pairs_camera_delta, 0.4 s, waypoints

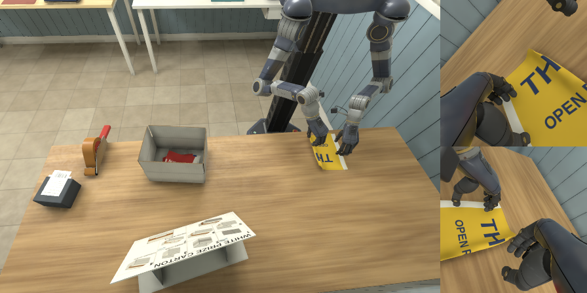R 449 -40 1024, -3 54 84, 71 60 -36, 23, tips 15 27 124, 21 65 125, 4 66 125, -12 66 121, -27 68 109. L 610 0 1099, -3 53 84, 12 -84 53, 62, tips 15 -8 124, 21 -85 126, 4 -85 125, -13 -86 122, -26 -83 111. Base. Camera 1745, 3 -54 -84

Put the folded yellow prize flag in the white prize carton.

R: position x=+0 y=+0 z=+0 grip=+1 thumb thumb_x=+0 thumb_y=+0 thumb_z=+0 index index_x=+0 index_y=+0 index_z=+0 middle middle_x=+0 middle_y=+0 middle_z=+0 ring ring_x=+0 ring_y=+0 ring_z=+0 little little_x=+0 little_y=+0 little_z=+0 | L: position x=+1 y=+2 z=+3 grip=-1 thumb thumb_x=+0 thumb_y=+0 thumb_z=+0 index index_x=+0 index_y=+0 index_z=+0 middle middle_x=+0 middle_y=+0 middle_z=+0 ring ring_x=+0 ring_y=+0 ring_z=+0 little little_x=-1 little_y=-5 little_z=-2 | base forward=+0 left=+0 turn_left=+0.0
